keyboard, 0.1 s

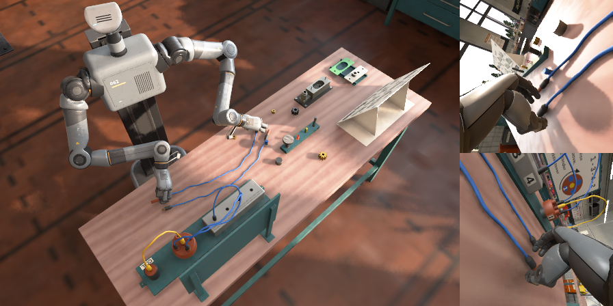R -350 1396 694, -37 88 -31, 42 -14 -90, 43, tips 16 17 124, 26 77 125, 6 77 125, -13 40 66. L 97 1393 1065, 20 88 44, -98 14 17, 42, tips 17 -17 124, 26 -76 125, 6 -77 125, -13 -41 66. Base. Camera 2282, -2 83 55, 100 3 0

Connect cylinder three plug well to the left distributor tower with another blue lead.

R> f3 L> f2
